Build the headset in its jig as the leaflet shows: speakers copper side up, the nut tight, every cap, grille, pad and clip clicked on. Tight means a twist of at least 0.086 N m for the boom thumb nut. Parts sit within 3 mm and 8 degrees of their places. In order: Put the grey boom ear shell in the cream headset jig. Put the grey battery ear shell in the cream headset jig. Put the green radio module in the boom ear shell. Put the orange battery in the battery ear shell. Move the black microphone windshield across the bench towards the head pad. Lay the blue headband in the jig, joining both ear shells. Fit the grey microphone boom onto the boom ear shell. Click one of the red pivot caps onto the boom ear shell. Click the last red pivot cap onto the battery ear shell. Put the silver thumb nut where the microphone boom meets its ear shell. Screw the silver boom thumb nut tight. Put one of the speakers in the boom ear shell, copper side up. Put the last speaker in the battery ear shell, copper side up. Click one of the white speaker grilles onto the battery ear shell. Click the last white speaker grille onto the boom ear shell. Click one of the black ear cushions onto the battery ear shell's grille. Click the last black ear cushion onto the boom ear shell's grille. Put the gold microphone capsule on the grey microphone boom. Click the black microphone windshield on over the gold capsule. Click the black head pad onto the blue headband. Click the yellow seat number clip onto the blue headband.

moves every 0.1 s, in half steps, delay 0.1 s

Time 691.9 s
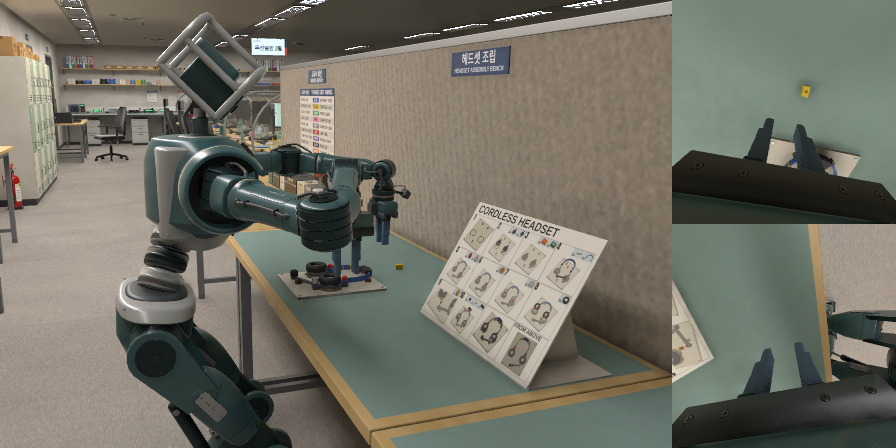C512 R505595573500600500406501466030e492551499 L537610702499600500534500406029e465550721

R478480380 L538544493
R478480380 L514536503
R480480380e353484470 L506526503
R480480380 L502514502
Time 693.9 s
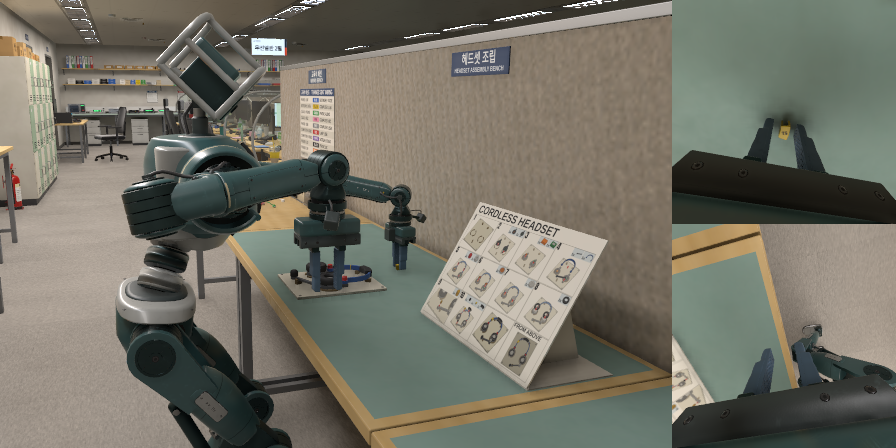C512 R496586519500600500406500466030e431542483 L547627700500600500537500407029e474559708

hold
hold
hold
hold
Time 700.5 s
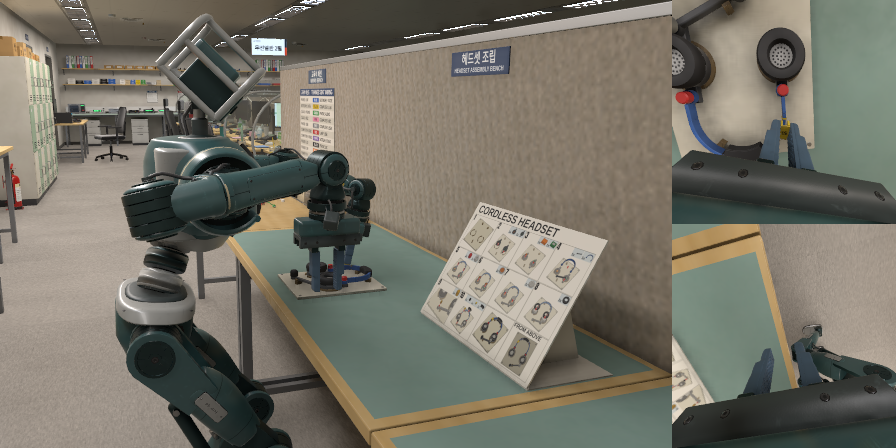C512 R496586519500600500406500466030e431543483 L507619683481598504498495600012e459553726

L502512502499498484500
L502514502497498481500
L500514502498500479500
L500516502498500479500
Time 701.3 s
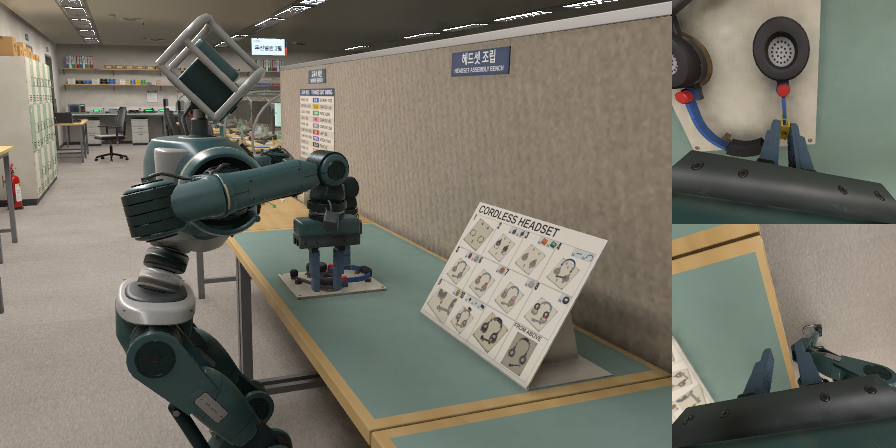C512 R496586519500600500406500466030e431543483 L507619683502600502498498600012e452553732

L500502502
L500492502498498502500
L499488504488498510500
L500488502479498516500
L502494502474498521500
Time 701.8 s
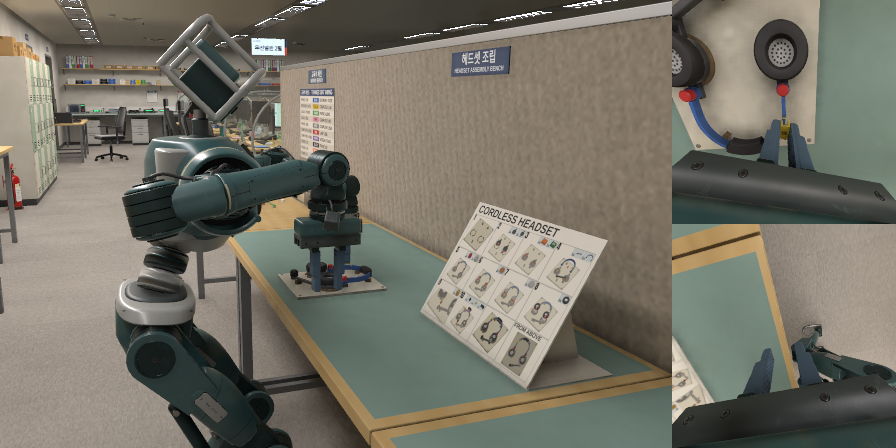C512 R496586519500600500406500466030e431543483 L507618684499600498497502600012e451553733

L502496502473496523500
L500496502474496521500
L500494502476498520500
L500500502485498513500
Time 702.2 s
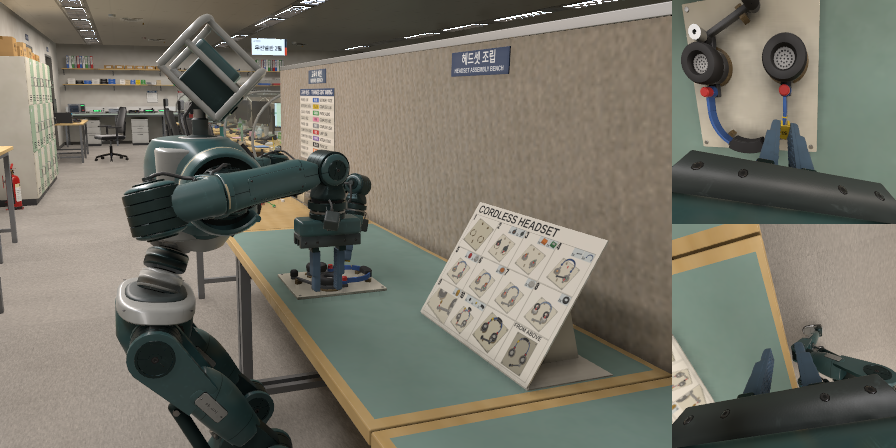C512 R496586519500600500406500466030e431543483 L507617684483596478493521598012e451556732

L500506500e505496497
L500506500e502496498
hold
hold
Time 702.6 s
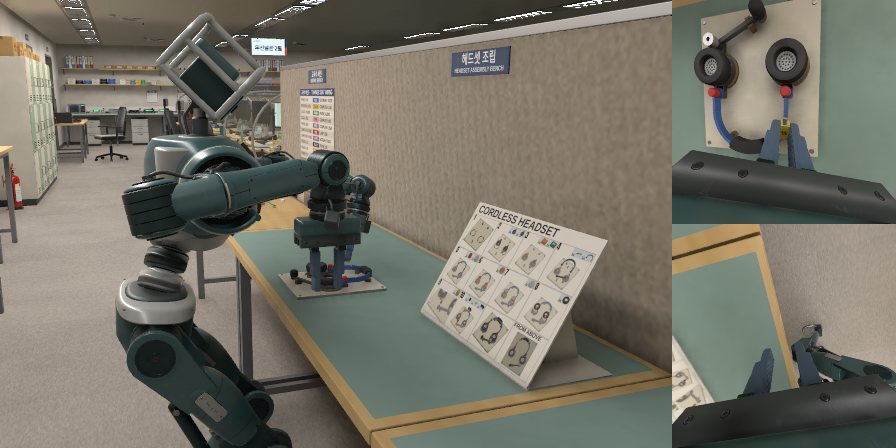C512 R496586519500600500406500466030e431542483 L507617684478593472490527596012e452556732

hold
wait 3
L502504498500502500500
L502508498500504500500
L500510498
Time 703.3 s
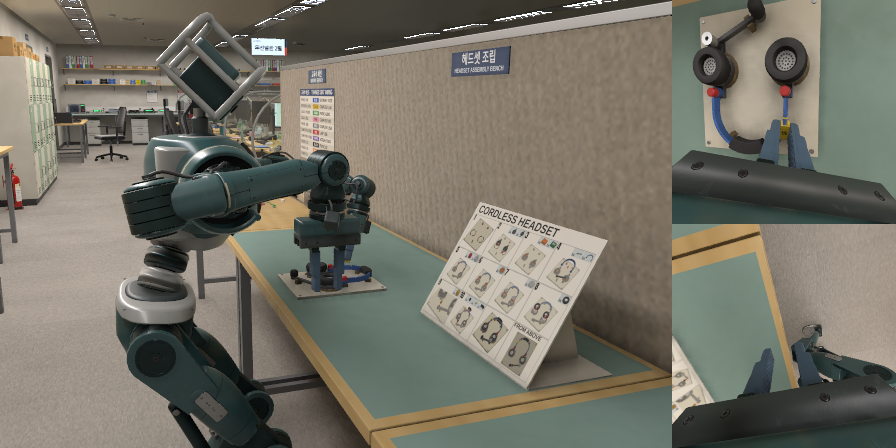C512 R496586519500600500406500466030e431542483 L507618684478593472491527596012e452556731

L500506498
L500504498
L499502496
L499502496504502499500
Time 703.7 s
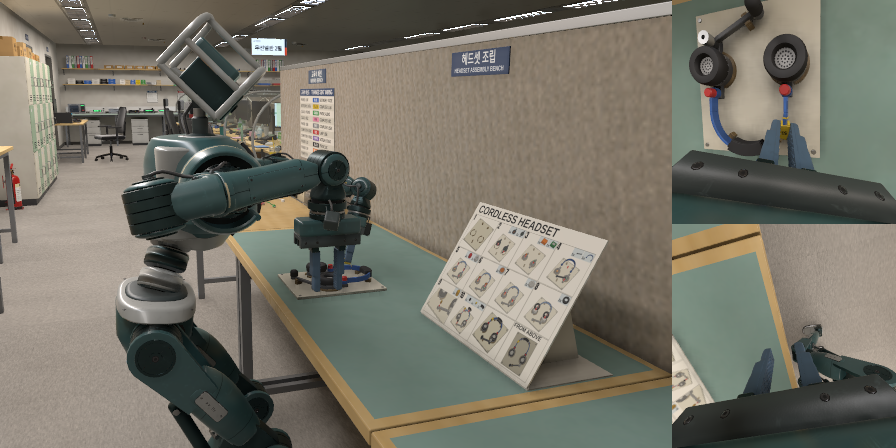C512 R496586519500600500406500466030e431542483 L507619684478593472492527596012e453557731

L499500496509502498500
L499500496519504497500
L501500496527506497500
L500502498529506495500
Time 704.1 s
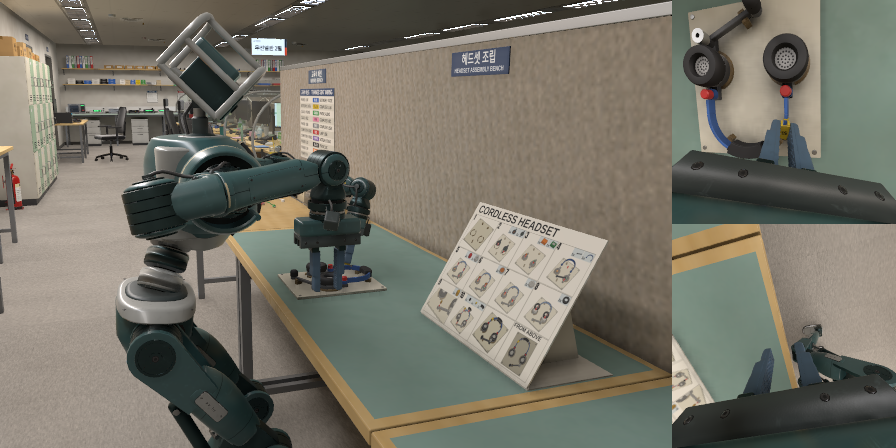C512 R496586519500600500406500466030e431542483 L507619683478595480494520598012e454556730

L502502498527506495500
L502500500521504496500
L504500501515504499500
L504500501506502499500
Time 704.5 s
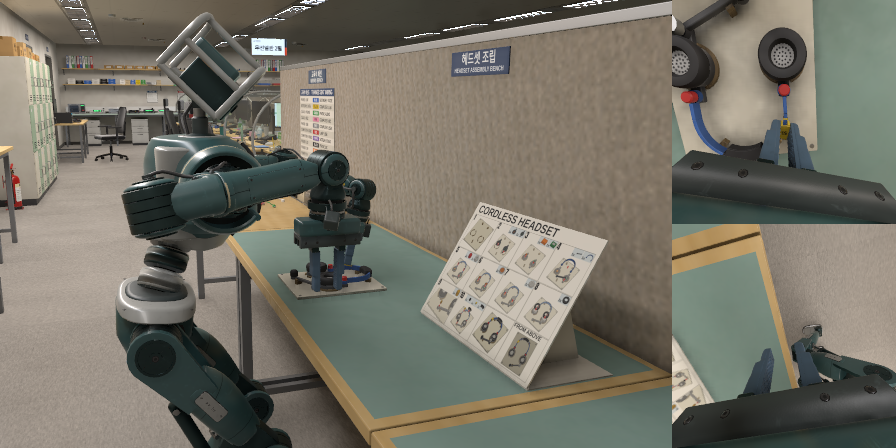C512 R496586519500600500406500466030e431542483 L507620683481598500498500600012e459553727

L504502501502500498500
L504502501499500494500
L502504500498500487500
L502506500497500483500
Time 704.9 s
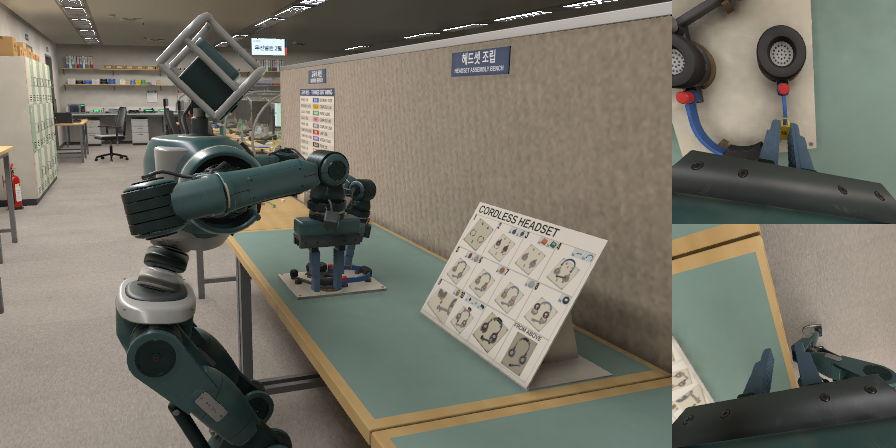C512 R496586519500600500406500466030e431542483 L508620683482598503500497600012e459553726

L500506502496500481500
L500506502496500479500
L498504502496500479500
L498502500
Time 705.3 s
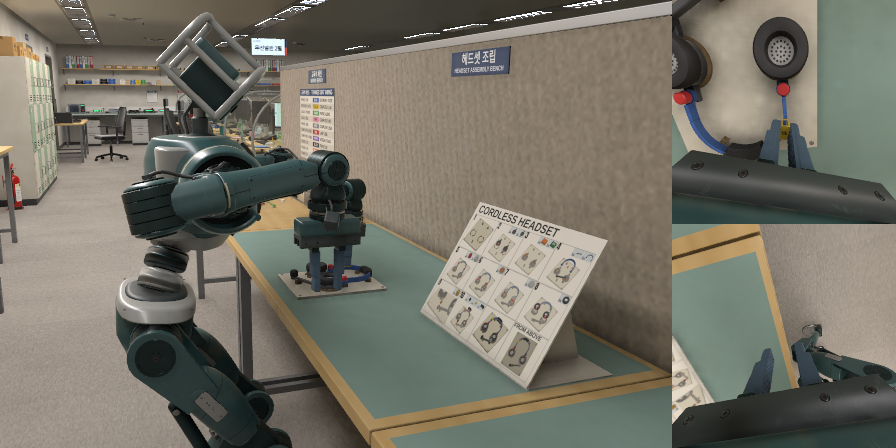C512 R496586519500600500406500466030e431542483 L508621683496600501499499600012e454553731

L498500500499500496500
hold
hold
L500506500
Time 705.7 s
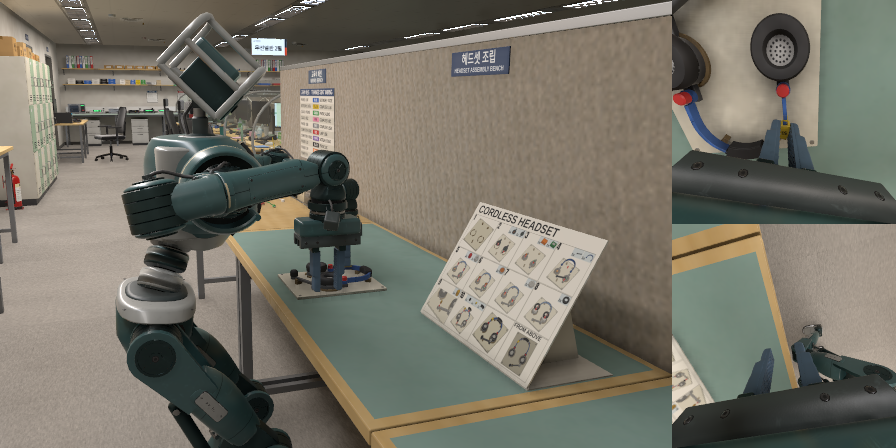C512 R496586519500600500406500466030e431542483 L507621683502600500499500600012e451553732

L500510500
L500512500
L500510500
L500510500
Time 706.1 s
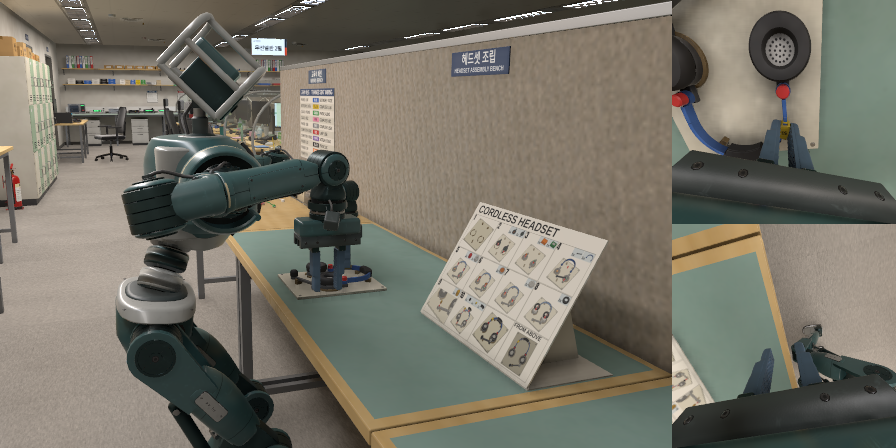C512 R496586519500600500406500466030e431542483 L507623683502600500499500600012e451554732

L500514500
L500518500
L500522500
hold
